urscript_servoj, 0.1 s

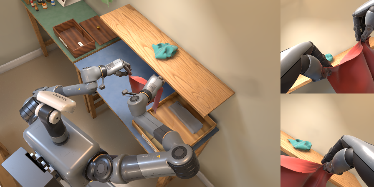R joints 123 79 -125 140 10 -65 127, 570 -93 1282, 66 12 -74, 75 -7 66, 0, tips 13 39 124, 24 48 124, 6 52 125, -13 47 121. L joints 22 43 -26 139 11 -58 52, 549 67 1254, 57 -39 -72, -72 19 -67, 0, tips 14 -41 123, 24 -50 125, 6 -51 126, -13 -48 121. Torso joints 760. Base. Camera -99 -447 2259, 47 31 -82, 61 -79 5
servoj([2.1389, 1.3755, -2.1794, 2.4417, 0.1675, -1.1347, 2.2207]) # right
rq_move(255) # right
set_thumb([0.013, 0.039, 0.124]) # right
set_index([0.024, 0.048, 0.124]) # right
set_middle([0.006, 0.052, 0.125]) # right
set_ring([-0.013, 0.047, 0.121]) # right
servoj([0.3875, 0.7442, -0.4567, 2.4286, 0.1864, -1.0111, 0.8995]) # left
rq_move(255) # left
set_thumb([0.014, -0.041, 0.123]) # left
set_index([0.024, -0.050, 0.125]) # left
set_middle([0.006, -0.051, 0.126]) # left
set_ring([-0.013, -0.048, 0.121]) # left
set_torso([0.760])
set_base([0.000, 0.000, 0.0000])

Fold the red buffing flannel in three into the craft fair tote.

servoj([2.0853, 1.4280, -2.1743, 2.4513, 0.0740, -1.0751, 2.1942]) # right
set_thumb([0.022, 0.073, 0.107]) # right
set_index([0.022, 0.029, 0.115]) # right
set_middle([0.006, 0.042, 0.120]) # right
set_ring([-0.013, 0.048, 0.121]) # right
servoj([0.4394, 0.6838, -0.5486, 2.4316, -0.0093, -1.1892, 0.9726]) # left
set_thumb([0.021, -0.072, 0.107]) # left
set_index([0.022, -0.030, 0.115]) # left
set_middle([0.006, -0.038, 0.119]) # left
set_torso([0.759])
